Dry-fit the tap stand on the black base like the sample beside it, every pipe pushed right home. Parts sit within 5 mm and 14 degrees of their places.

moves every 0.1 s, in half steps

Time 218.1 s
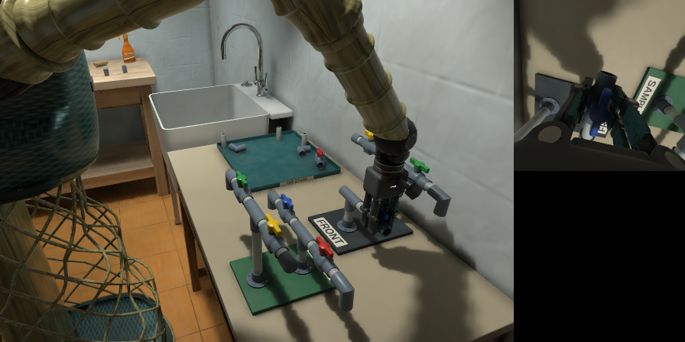C529 R571634430499600504406500466033e499491385

hold
R498498501
hold
hold
R497496507499500498500e500490512
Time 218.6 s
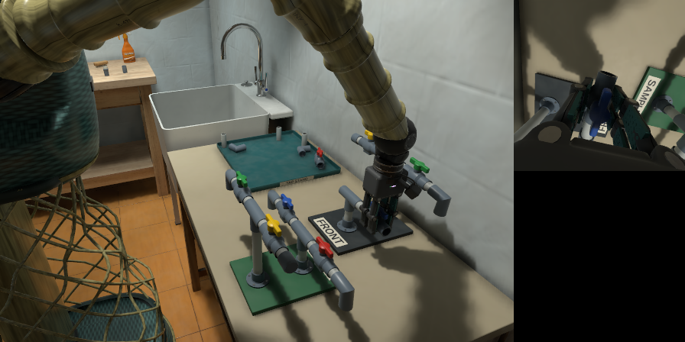C529 R571634431499600504406500466033e499491385

R496494512498500497500e501484521
R494492517493498497500
R493490520493498497500
R493492520492498498500
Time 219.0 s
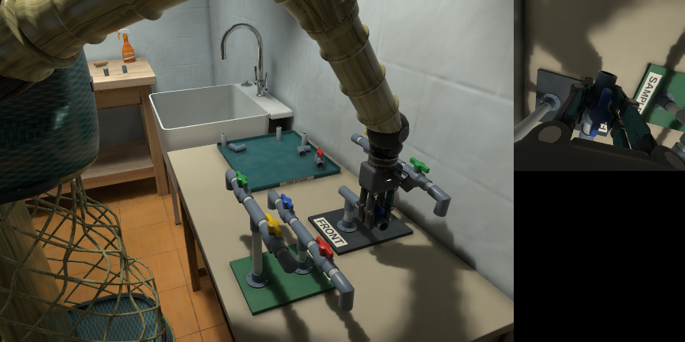C529 R570633434501600501406501466033e500487391

R494494517492498498500
R494496513493500497500
R494496510496500498500
R497496507497500499500
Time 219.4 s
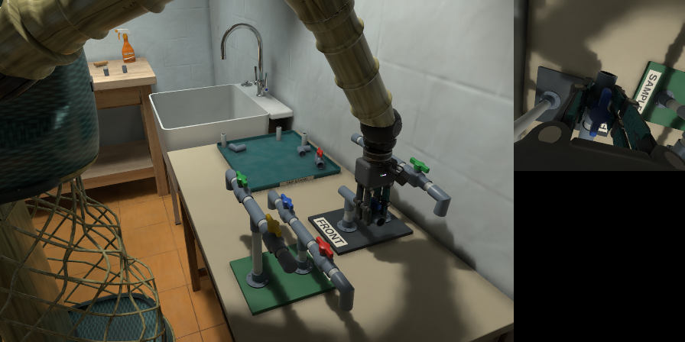C529 R569632437503600496406501465033e500484397

R499498503497500499500
R499498503
hold
hold
